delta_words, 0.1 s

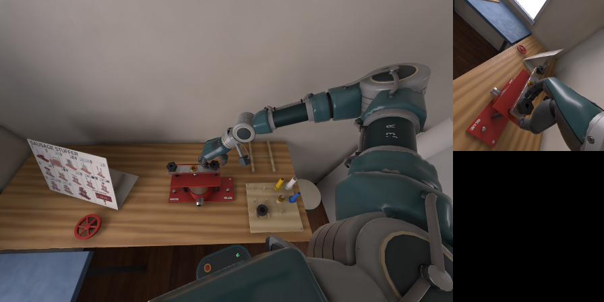R -48 561 316, -2 100 4, -99 -1 -11, 46, tips 15 17 124, 24 77 125, 6 77 125, -10 40 66, -22 39 59. Base. Camera 839, 0 83 56, 100 0 0

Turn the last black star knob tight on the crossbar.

R near 2 ccw 15 open 1t500500500i500499500m500499500r500500500l500500500 B500500500
